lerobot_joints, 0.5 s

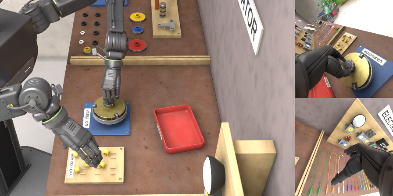R joints 140 54 -119 90 98 -72 32, 561 -307 342, 0 0 -100, 100 0 0, 81, tips 13 -10 103, 18 89 104, 3 90 105, -11 90 102, -24 88 86. L joints 114 54 -119 122 109 -41 -19, 420 107 114, -1 3 -100, -23 97 3, 17, tips 13 -19 104, 13 -60 105, 5 -36 62, -8 -34 55, -18 -33 50. Torso joints 634. Base. Camera 979 -905 1235, -27 66 -70, 92 39 1
{"right_j1.pos": 140.4, "right_j2.pos": 54.1, "right_j3.pos": -119.3, "right_j4.pos": 89.8, "right_j5.pos": 98.2, "right_j6.pos": -71.8, "right_j7.pos": 32.4, "right_grip.pos": 100, "right_thumb_x.pos": 12.5, "right_thumb_y.pos": -10.4, "right_thumb_z.pos": 103.3, "right_index_x.pos": 17.7, "right_index_y.pos": 89.0, "right_index_z.pos": 104.3, "right_middle_x.pos": 3.3, "right_middle_y.pos": 89.6, "right_middle_z.pos": 105.3, "right_ring_x.pos": -10.5, "right_ring_y.pos": 89.9, "right_ring_z.pos": 102.2, "right_little_x.pos": -23.7, "right_little_y.pos": 87.8, "right_little_z.pos": 85.8, "left_j1.pos": 114.4, "left_j2.pos": 53.5, "left_j3.pos": -118.8, "left_j4.pos": 122.4, "left_j5.pos": 108.7, "left_j6.pos": -40.9, "left_j7.pos": -18.8, "left_grip.pos": 21, "left_thumb_x.pos": 13.2, "left_thumb_y.pos": -18.7, "left_thumb_z.pos": 104.4, "left_index_x.pos": 13.0, "left_index_y.pos": -59.6, "left_index_z.pos": 105.0, "left_middle_x.pos": 5.2, "left_middle_y.pos": -36.3, "left_middle_z.pos": 62.4, "left_ring_x.pos": -8.0, "left_ring_y.pos": -34.1, "left_ring_z.pos": 55.1, "left_little_x.pos": -17.6, "left_little_y.pos": -32.6, "left_little_z.pos": 49.7, "t1.pos": 633.6, "forward.pos": 0.0, "left.pos": 0.0, "turn_left.pos": 0.0}

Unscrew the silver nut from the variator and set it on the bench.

{"right_j1.pos": 140.5, "right_j2.pos": 54.1, "right_j3.pos": -119.3, "right_j4.pos": 89.9, "right_j5.pos": 98.2, "right_j6.pos": -71.9, "right_j7.pos": 32.5, "right_grip.pos": 100, "right_thumb_x.pos": 12.5, "right_thumb_y.pos": -10.3, "right_thumb_z.pos": 103.3, "right_index_x.pos": 17.8, "right_index_y.pos": 89.0, "right_index_z.pos": 104.3, "right_middle_x.pos": 3.3, "right_middle_y.pos": 89.6, "right_middle_z.pos": 105.3, "right_ring_x.pos": -10.6, "right_ring_y.pos": 89.9, "right_ring_z.pos": 102.2, "right_little_x.pos": -23.7, "right_little_y.pos": 87.8, "right_little_z.pos": 85.8, "left_j1.pos": 101.4, "left_j2.pos": 39.6, "left_j3.pos": -105.5, "left_j4.pos": 98.8, "left_j5.pos": 135.2, "left_j6.pos": -78.3, "left_j7.pos": -90.0, "left_grip.pos": 21, "left_thumb_x.pos": 13.4, "left_thumb_y.pos": -18.1, "left_thumb_z.pos": 103.7, "left_index_x.pos": 12.9, "left_index_y.pos": -59.0, "left_index_z.pos": 104.8, "left_middle_x.pos": 5.1, "left_middle_y.pos": -36.4, "left_middle_z.pos": 62.1, "left_ring_x.pos": -8.1, "left_ring_y.pos": -34.2, "left_ring_z.pos": 55.1, "left_little_x.pos": -17.4, "left_little_y.pos": -32.5, "left_little_z.pos": 49.8, "t1.pos": 633.6, "forward.pos": 0.0, "left.pos": 0.0, "turn_left.pos": 0.0}
